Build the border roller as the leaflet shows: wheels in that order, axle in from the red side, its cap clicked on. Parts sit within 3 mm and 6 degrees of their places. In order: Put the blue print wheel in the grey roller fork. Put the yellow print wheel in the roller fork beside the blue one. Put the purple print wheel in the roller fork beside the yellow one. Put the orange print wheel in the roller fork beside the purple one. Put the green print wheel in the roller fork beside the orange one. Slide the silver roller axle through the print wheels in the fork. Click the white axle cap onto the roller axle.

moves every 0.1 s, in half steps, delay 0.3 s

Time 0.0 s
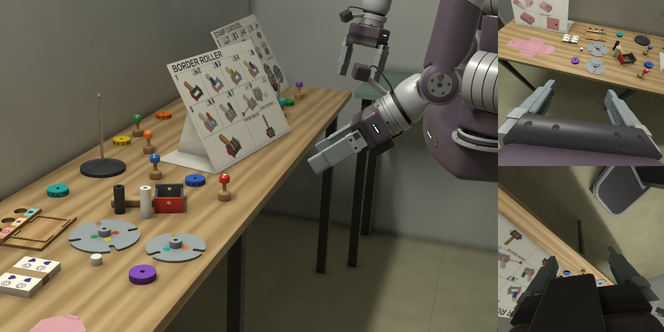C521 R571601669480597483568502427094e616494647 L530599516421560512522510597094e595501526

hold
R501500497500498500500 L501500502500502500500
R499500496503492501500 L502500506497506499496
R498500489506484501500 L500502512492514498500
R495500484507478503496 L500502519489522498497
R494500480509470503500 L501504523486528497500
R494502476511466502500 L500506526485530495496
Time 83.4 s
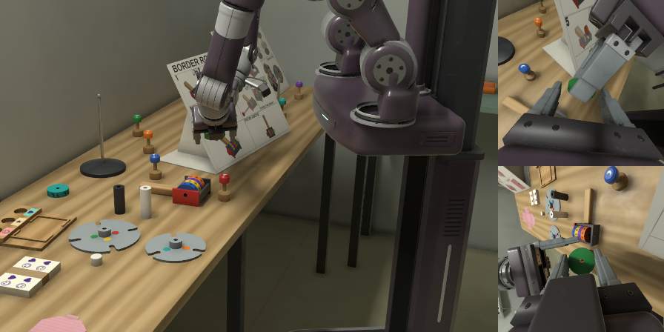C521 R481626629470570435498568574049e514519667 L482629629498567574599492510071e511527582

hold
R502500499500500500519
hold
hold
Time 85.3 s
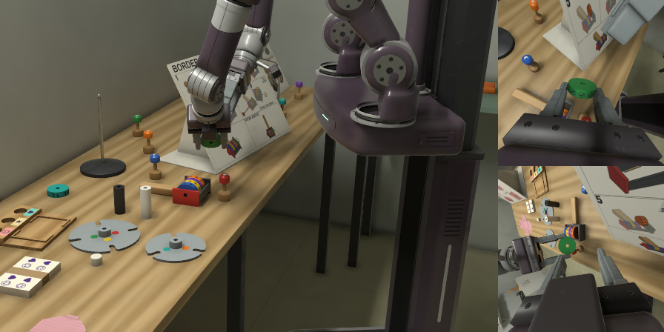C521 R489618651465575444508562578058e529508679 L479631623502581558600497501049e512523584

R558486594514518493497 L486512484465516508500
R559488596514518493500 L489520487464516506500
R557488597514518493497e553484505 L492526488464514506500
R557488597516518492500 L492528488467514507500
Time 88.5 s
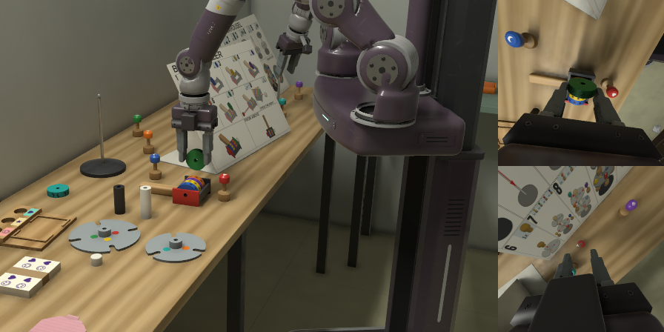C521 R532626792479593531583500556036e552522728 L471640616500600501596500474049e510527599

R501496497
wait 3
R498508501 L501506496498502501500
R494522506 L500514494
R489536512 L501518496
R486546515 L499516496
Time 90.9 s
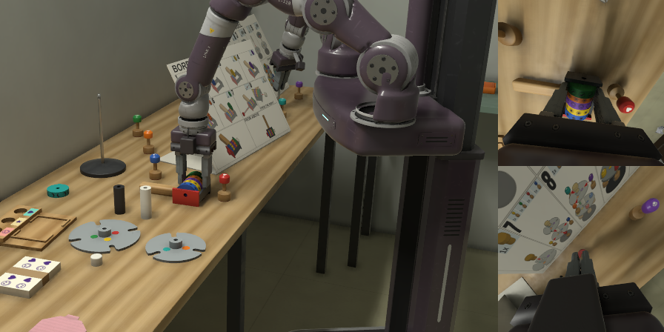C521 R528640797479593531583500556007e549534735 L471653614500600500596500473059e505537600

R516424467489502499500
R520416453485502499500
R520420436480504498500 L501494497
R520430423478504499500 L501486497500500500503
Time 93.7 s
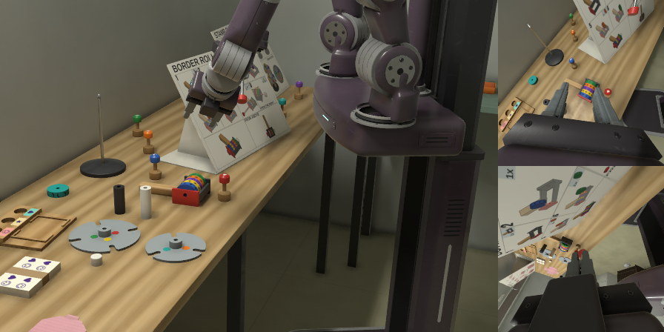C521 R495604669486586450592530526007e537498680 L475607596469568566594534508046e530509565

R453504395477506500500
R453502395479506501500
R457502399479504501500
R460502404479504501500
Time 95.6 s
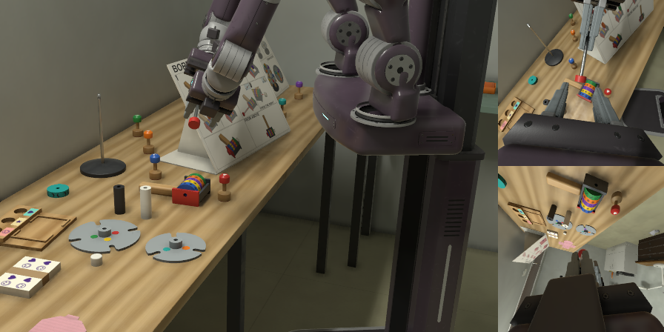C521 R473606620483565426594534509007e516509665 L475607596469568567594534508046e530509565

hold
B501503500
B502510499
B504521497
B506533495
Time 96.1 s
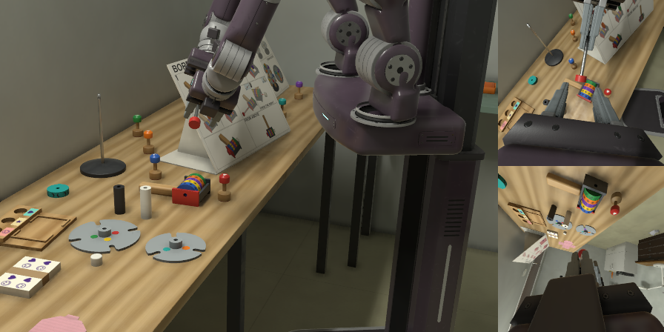C521 R473606620483565426594534509007e516509665 L475607596469568567594534508046e530509565

L501500491 B508544494
B510552493
B512558492
B513564491
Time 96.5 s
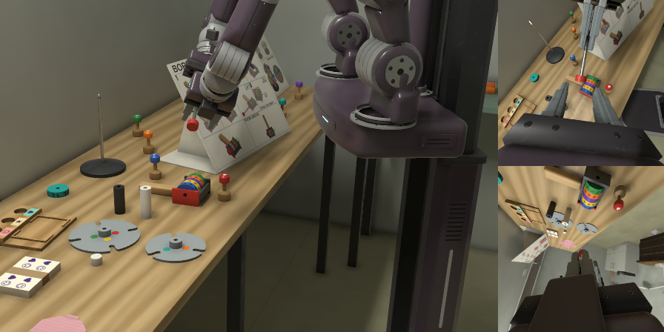C521 R472606612482565426594534508007e515509653 L474607587470568567594534507046e528509552

B513566491
B513567491
B513565491
B512561492
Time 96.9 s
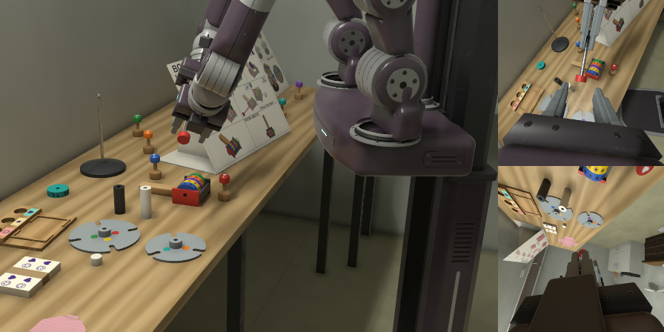C521 R469607588481565427594534505007e513509628 L470607564472568567594534505046e523509527

B511555493
B509547493
B507537495
B505527496
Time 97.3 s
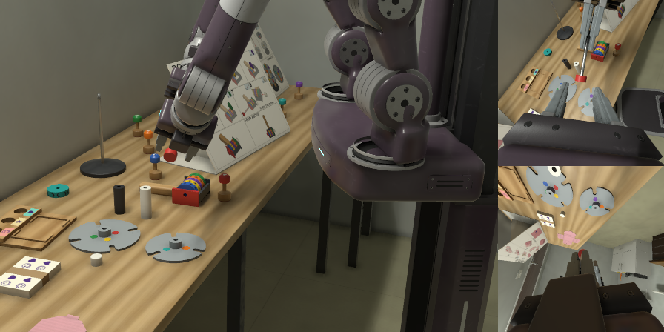C521 R465607563479566428594534503007e510509603 L466607539473568568594534503046e518509502

B503515498
hold
hold
hold
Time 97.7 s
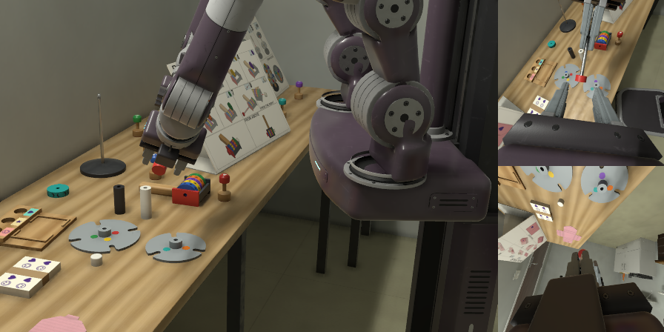C521 R463606550478566428594534502007e509509592 L463607526474568569594534502046e516509491

hold
hold
hold
hold
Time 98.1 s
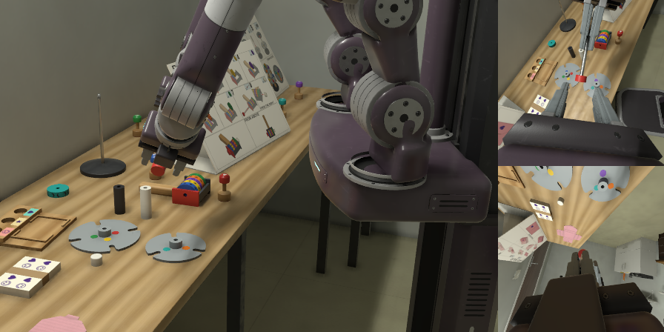C521 R463606551478565428594534502007e509509592 L463607526474568569594534501046e516509491

R503498501
hold
hold
L497510508
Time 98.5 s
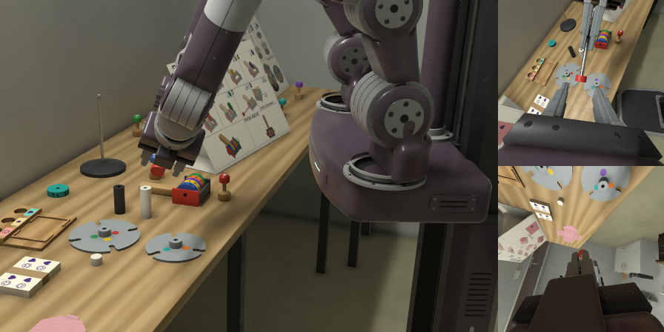C521 R463607550478565428594534502007e509509592 L463607526474568569594534501046e516509491

L492522517
L488532527
L486536532
L490530528
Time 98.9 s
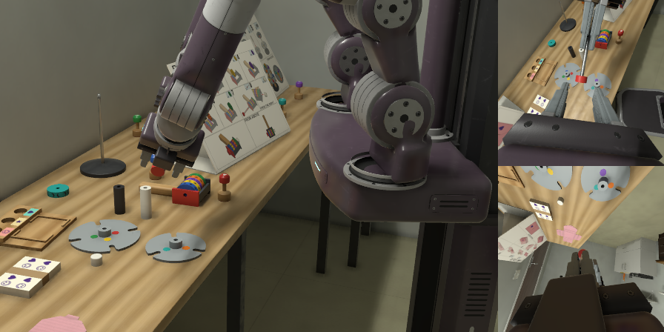C521 R463606550478565428594534502007e509509592 L462609527474568569594534501046e513511491

L495518519
hold
L501500502
hold
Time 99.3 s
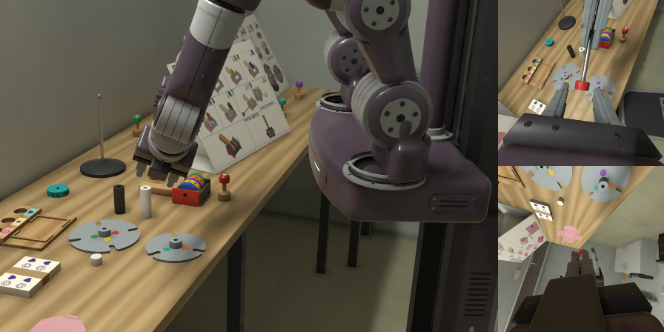C521 R463607550478565428594534502007e509509592 L460615533475568569594534501046e509515494

L502500499500500500460
L502498499500500500460
L503498501500500500460
hold
R502498499500500500527 L503498501
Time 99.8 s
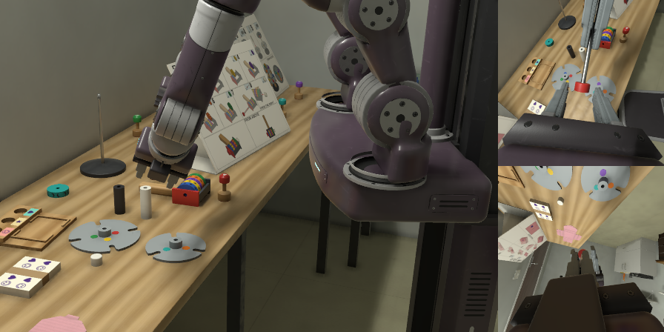C521 R463607550478565428594534502007e509509592 L460616534474568569594534501026e508516495

hold
hold
hold
hold
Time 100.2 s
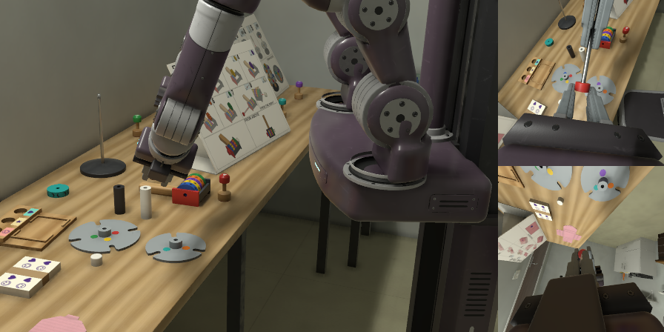C521 R463606550478565428594534502027e509509592 L460616534474568569594534501025e508516495

hold
R503498501 L502498499
R503494507 L500500496
R505488517 L501502491
R508480529 L499504478
R510474539501500502500 L497506467496500502500
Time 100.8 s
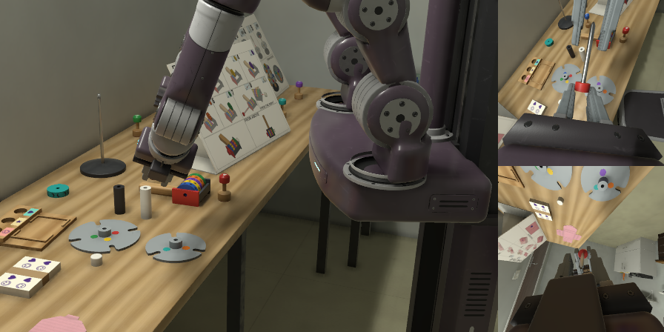C521 R463606550478565428594534502034e509509592 L460616534474568569594534501025e508516495

R508478538506498504500 L491508443488502503500
R501488528512498508500 L486512421481502502500
R491504508520496511500 L480512402475504502500
R485520491528494514500 L474512389470504502500
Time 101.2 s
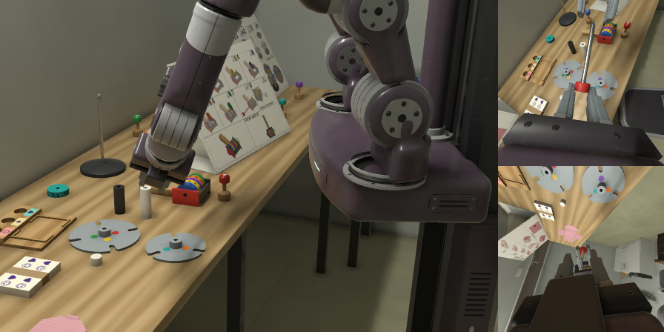C521 R465602558477566429593535503034e514505596 L458618526474570566594535500024e507517491

R481528482533492516500 L474512383467504503500
R481530480534492518503 L474512383467506503500
R481530480534490518500 L474512383467506503500
R481530480535490515500 L474512383467504503500
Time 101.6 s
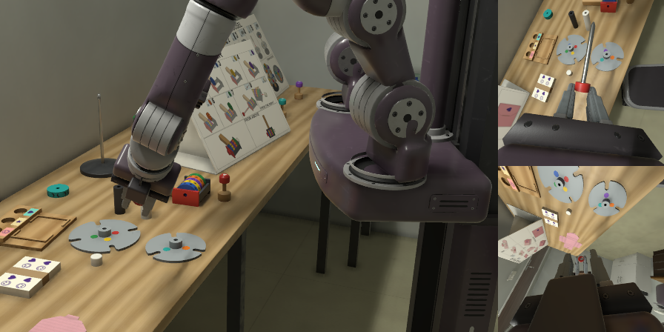C521 R461605557473576440589543514034e515505592 L453621504475581553593536490024e506517483

R479528481535490515500 L475510380467504505500
R479528481535492515500 L474510385467504505500
R481528480535490515500 L475508391468504503500
R481528480536490513500 L478506403471504504500
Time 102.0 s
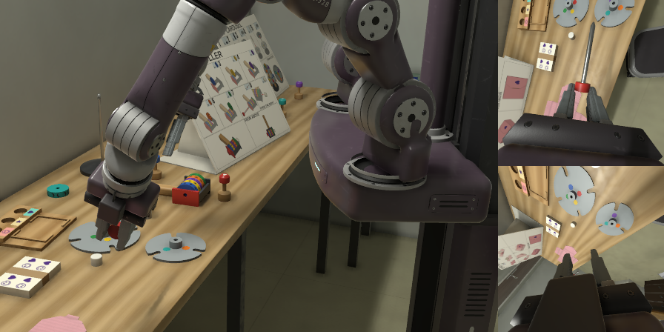C521 R456612553467585458582548531037e514506584 L447623478474590534591535478024e505519476

R479528481536490513503 L484504426477502503500
R477528482536492513500 L490502452486502502500
R479526481535492511500 L496500480492502501500
R479526481535492511500 L499498494
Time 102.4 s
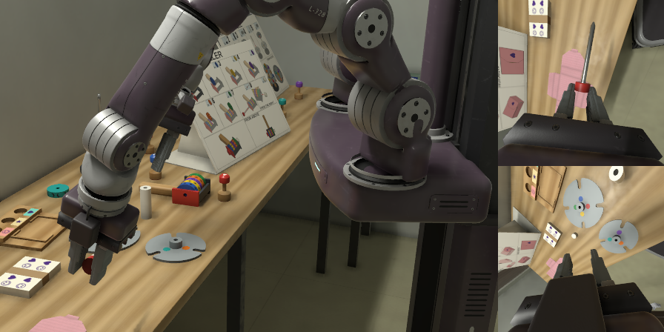C521 R452618549462589476576545547038e511509577 L443625460473594519590532470024e504521471

R479526481535494511500
R479526481537494510500
R479526481537496510500
R476528480537496510500
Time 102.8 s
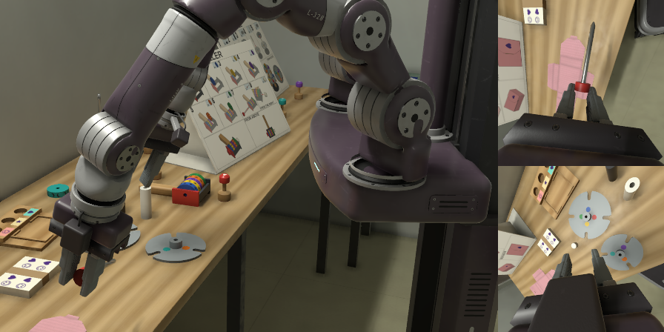C521 R446625544454589499569536563040e505515563 L442626455472595514589531467025e503522469

R475528478539500509500
R475530476539502509503
R476530473537506510500
R476532473534508509500
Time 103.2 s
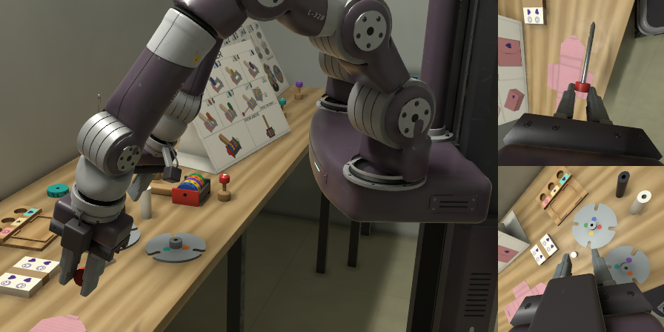C521 R441631539449583522566521572040e502527550 L442626455472595514589531467025e503522469

R476532473532512508500
R476532473529516507500
R482528477522514506500
R488522483515510504500
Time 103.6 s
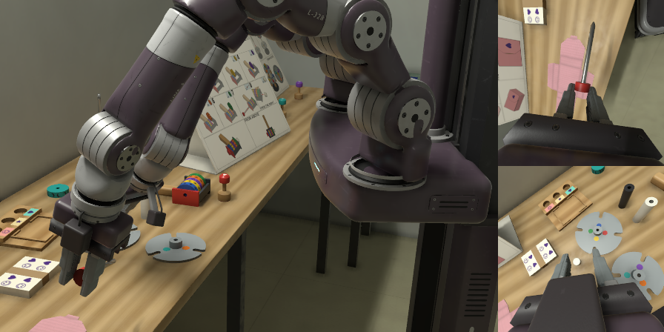C521 R435637533447571546570506572043e500546538 L442626455472595514589531467025e503522470

R492512492509506505500
hold
R500500500
hold
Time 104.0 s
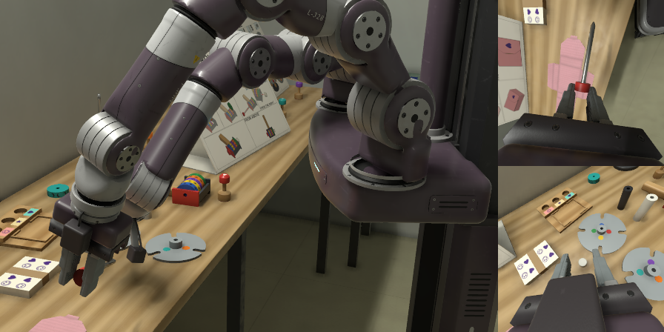C521 R431642529450563559576499565043e499564534 L442626455472595514589531467025e503522470

hold
hold
hold
L502496504
R502498504
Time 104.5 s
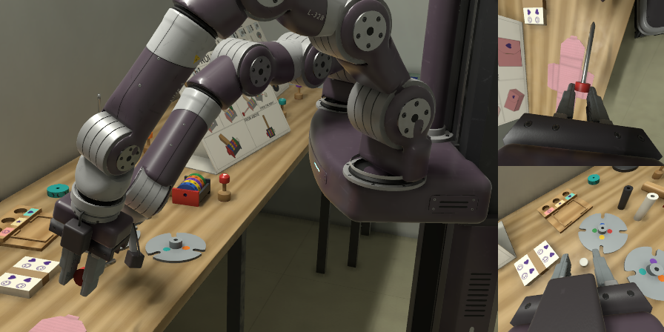C521 R431642529449563559576500565043e499565534 L442626455472595514589531467025e503522470

L502496504
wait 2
R498512510
R494528516498502501500
R494548516
R496556511
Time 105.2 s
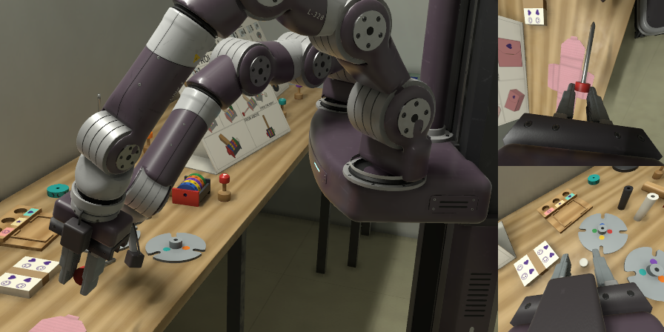C521 R431643529449563559576500565043e499565534 L442625455472595514589531467025e503522470

R499546507
R502528504
R503512501
hold
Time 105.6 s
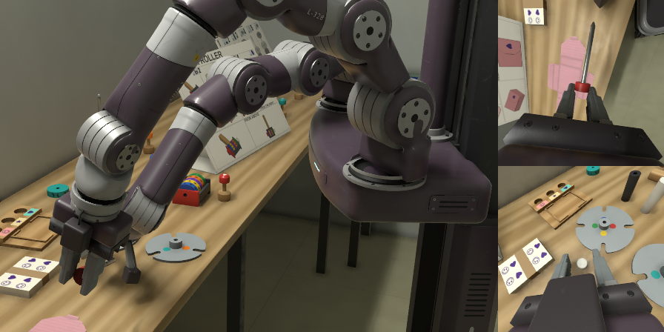C521 R429654532450563559576500564043e498575535 L442625455472595514589531467025e503522470

R501498502
R501498502500500500460
R501498502500500500460
R503498501500500500464
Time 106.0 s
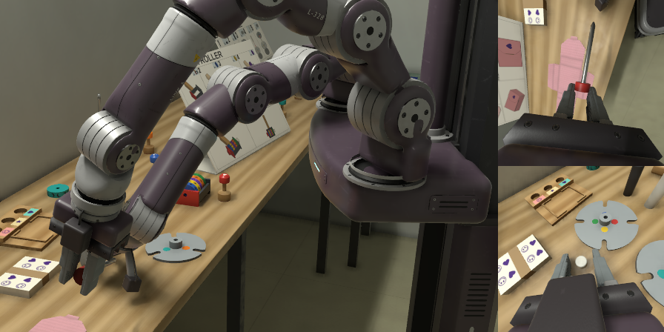C521 R429656531450563559576500565043e498577535 L442625455472595514589531467025e503522470

R503498503
R503496503
R502488504
R502478504 L502498506
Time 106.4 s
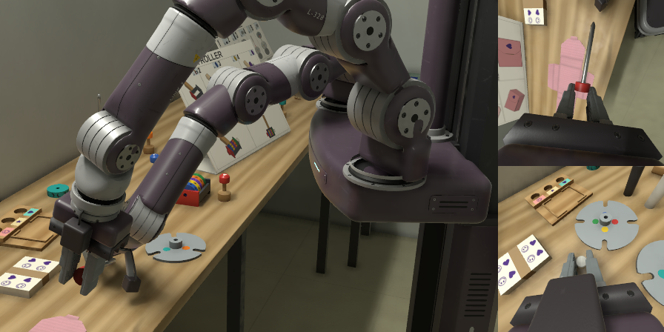C521 R429656531450563559576500565021e498577535 L442625455472595514589531467025e503522470

R506464515498498496500 L504500515501498497500
R514450527497494493500 L507504532
R522440547495490489500 L510510559502500495500
R533438566494490485500 L514514583505500491500
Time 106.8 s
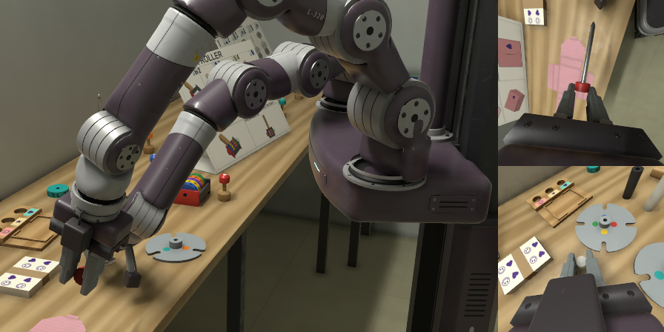C521 R430652533450564558576500565021e497571535 L442626456473595514590531468025e503522470

R538438579488490483500 L517518601507500491500
R541440585484490483500 L518520608507500491500
R541442585480494485500 L517522610508500488500
R543444584477498486500 L518522612508500488500
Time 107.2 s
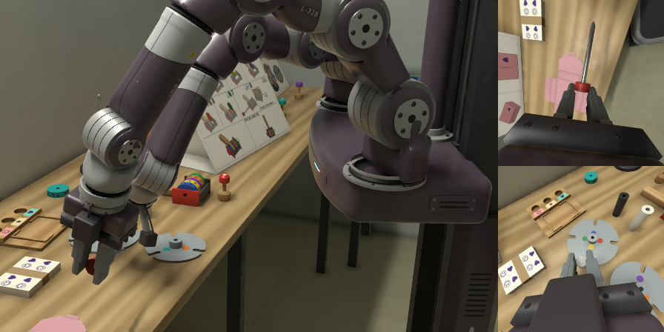C521 R435641542450570552570497571021e497552539 L444629469477596516591527469025e502521475

R543446584473502488500 L518522612509500490500
R542448582471506488500 L518522612509500490500
R544460583472510490500 L518522612508500488500
R543474586470512491500 L518522612508500488500
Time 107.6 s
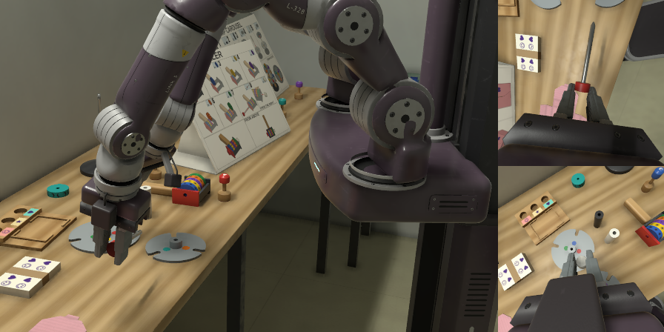C521 R444628562456583535566503575021e500522559 L448635496486597521593520470025e497523489

R543488586470516491500 L516520613509498490500
R545496585468520492500 L516520613509498490500
R544500583469522494500 L515520611509500490500
R541500580472524495500 L517522610509500490500
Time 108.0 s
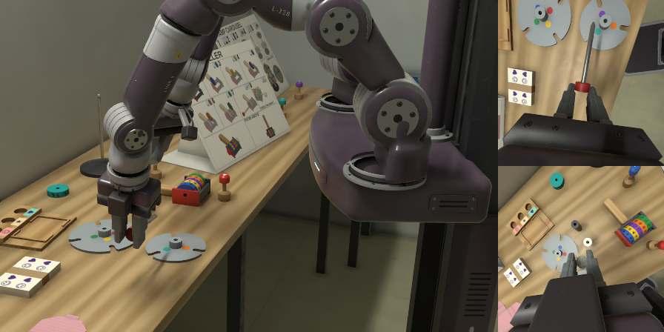C521 R453622579464591519573514567021e506510577 L451640519494596526595513472025e494527501

R539500577472526497500 L517522610509500490500
R537502571471526499500 L515522611509500490500
R535500567472526501500 L514520609509500490500
R533500566473528503500 L514520603509498490500
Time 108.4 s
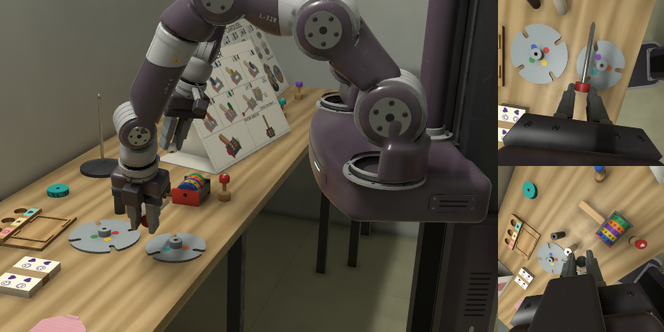C521 R461622597469595504583525550021e509505593 L455645543502595530596507473025e492533514

R533500566473526503500 L511514582508498492500
R532500565473526503500 L509510557507500495500
R530502559472524501500 L505504533
R527508552470522502500 L502500514504500498500
